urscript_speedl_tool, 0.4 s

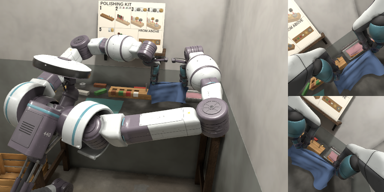R 244 589 1440, 1 100 8, 4 -8 100, 0, tips 20 50 153, 33 65 156, 6 59 153. L 75 589 1465, 2 100 8, -20 8 -98, 0, tips 20 -47 155, 32 -63 155, 5 -63 154. Base. Camera 1582, 1 43 91, 100 -3 0

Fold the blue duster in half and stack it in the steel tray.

speedl(in_tool([0.011, -0.007, 0.003, 0.01, 0.00, 0.00]), a=5) # right
rq_move(255) # right
set_thumb([0.000, 0.000, 0.000]) # right
set_index([0.000, 0.000, 0.000]) # right
set_middle([0.000, 0.000, 0.000]) # right
speedl(in_tool([-0.010, 0.010, 0.003, -0.01, -0.02, 0.00]), a=5) # left
rq_move(255) # left
set_thumb([0.000, 0.000, 0.000]) # left
set_index([0.000, 0.000, 0.000]) # left
set_middle([0.000, 0.000, 0.000]) # left
set_base([0.000, 0.000, 0.000])
